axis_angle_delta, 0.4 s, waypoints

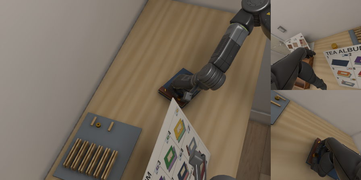R 399 -408 29, 0 0 -100, 63 -77 0, 5, tips 18 32 106, 19 60 108, 7 45 63, -10 42 56, -22 42 51. L 588 171 318, 0 0 -100, -100 0 0, 96, tips 15 12 123, 21 -106 124, 4 -106 125, -13 -107 122, -28 -104 102. Base. Camera 649 405 1116, -6 -63 -78, -99 13 -2

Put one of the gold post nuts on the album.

right position: 0.0 -0.1 -0.5; gripper: 0.0; thumb: 0.0 0.6 -0.3; index: 0.1 -0.9 -0.5; middle: 0.0 0.0 0.0; ring: 0.0 -0.1 0.1; little: 0.0 0.0 0.0
left position: 0.0 0.0 0.0
base: 0.0 0.0 0.0
